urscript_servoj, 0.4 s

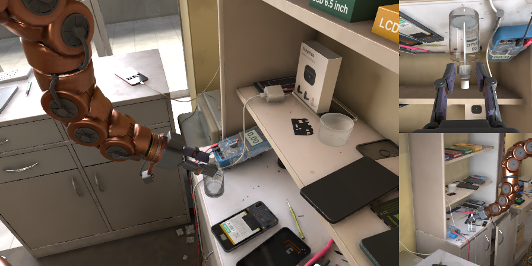R joints -18 15 10 33 55 -22 -12, 595 -77 792, 56 -61 -56, 73 69 -2, 35. Torso joints 555. Camera 198 -353 1266, 64 47 -61, 54 -84 -8
servoj([-0.3221, 0.2701, 0.1832, 0.5706, 0.9647, -0.3893, -0.2057])
rq_move(161)
set_torso([0.555])

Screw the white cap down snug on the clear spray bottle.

servoj([-0.0932, 0.2073, 0.2075, 0.5649, 0.9214, -0.2256, -0.2452])
rq_move(148)
